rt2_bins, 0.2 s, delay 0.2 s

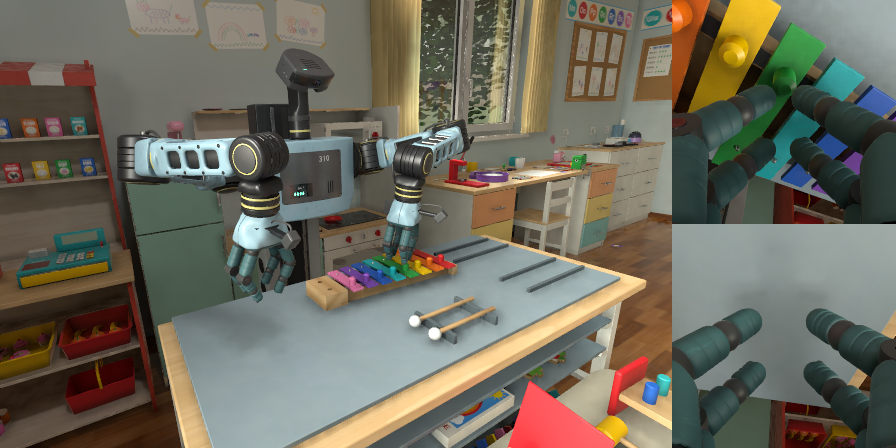R 500 -298 126, -13 -3 -99, 24 -97 0, 25, tips 19 -20 131, 19 21 131, -19 21 131, -19 -20 131. L 438 55 84, -12 -7 -99, 51 -86 0, 8, tips 19 12 131, 19 -13 131, -19 -13 131, -19 12 131. Base. Camera 1058 -470 390, -83 48 -27, 51 86 -4

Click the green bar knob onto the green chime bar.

0 128 128 128 128 128 128 199 128 128 128 128 128 128 128 128 128 128 128 128 128 127 122 128 128 128 255 128 130 128 128 128 128 128 131 128 128 126 128 128 128 128
